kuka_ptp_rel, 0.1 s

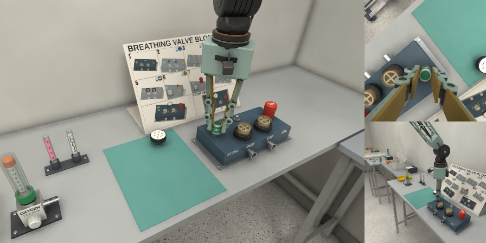R joints 18 43 94 0 43 -151, 817 -256 98, 0 0 -100, 73 68 0, 28. Torso joints 145. Base. Camera 367 147 512, 70 -43 -57, -50 -86 4

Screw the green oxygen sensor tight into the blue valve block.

PTP_REL {A1 0.00, A2 0.01, A3 -0.01, A4 0.00, A5 0.01, A6 8.50}
GRIP(18.1)
